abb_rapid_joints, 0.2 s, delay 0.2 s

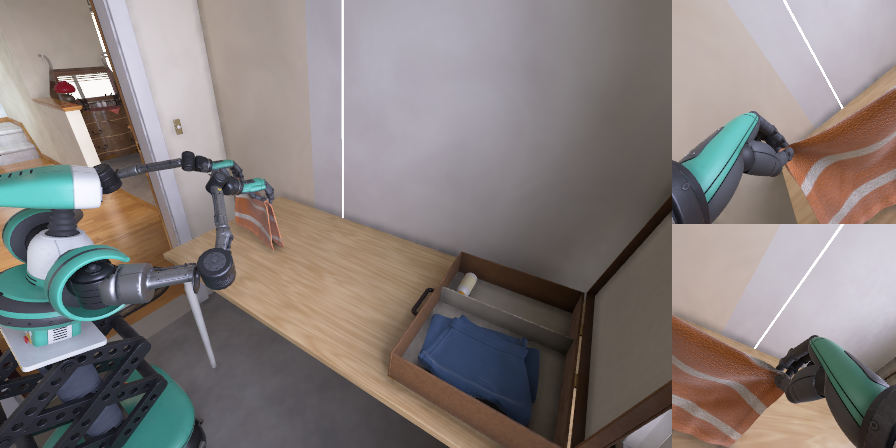R joints 104 43 -61 100 32 -84 62, 708 -196 238, 45 -7 -89, 86 -25 45, 0, tips 18 44 122, 22 61 127, 3 58 126, -13 51 122, -27 52 109. L joints 127 29 -95 77 62 -45 51, 769 46 239, 43 -18 -89, -86 21 -46, 0, tips 20 -48 121, 16 -62 126, 4 -53 124, -12 -51 122, -28 -53 110. Torso joints 100. Base. Camera -34 -1103 785, 69 52 -50, 60 -80 -1
T_ROB_R: MoveAbsJ [103.5,43.0,-61.3,100.1,32.2,-84.0,62.0], vmax, fine, tool0;
T_ROB_R: g_MoveTo 0.2;
T_ROB_R: Set_thumb [17.8,43.9,122.0];
T_ROB_R: Set_index [22.1,60.6,126.7];
T_ROB_R: Set_middle [3.2,57.7,126.0];
T_ROB_R: Set_ring [-12.6,50.8,122.0];
T_ROB_R: Set_little [-27.3,52.1,109.4];
T_ROB_L: MoveAbsJ [127.0,29.5,-94.5,77.4,62.5,-44.6,51.0], vmax, fine, tool0;
T_ROB_L: g_MoveTo 0.0;
T_ROB_L: Set_thumb [20.4,-47.8,121.2];
T_ROB_L: Set_index [16.0,-62.0,126.3];
T_ROB_L: Set_middle [4.1,-53.4,124.4];
T_ROB_L: Set_ring [-12.3,-50.5,121.7];
T_ROB_L: Set_little [-27.7,-52.6,109.5];
Set_torso [100.0];
Set_base [0.0,0.0,0.0];

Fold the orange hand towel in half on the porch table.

T_ROB_R: MoveAbsJ [101.4,45.7,-60.9,108.6,32.5,-88.6,65.6], vmax, fine, tool0;
T_ROB_R: g_MoveTo 0.0;
T_ROB_R: Set_thumb [19.3,71.2,107.0];
T_ROB_R: Set_index [19.2,37.3,117.3];
T_ROB_R: Set_middle [4.3,47.6,121.1];
T_ROB_R: Set_ring [-12.5,51.3,121.8];
T_ROB_R: Set_little [-27.2,52.5,109.4];
T_ROB_L: MoveAbsJ [128.0,35.6,-95.8,88.5,60.0,-47.5,56.2], vmax, fine, tool0;
T_ROB_L: Set_thumb [19.9,-71.6,107.6];
T_ROB_L: Set_index [19.6,-37.9,117.0];
T_ROB_L: Set_middle [4.4,-46.7,120.8];
T_ROB_L: Set_little [-27.6,-53.1,109.5];
Set_torso [102.1];
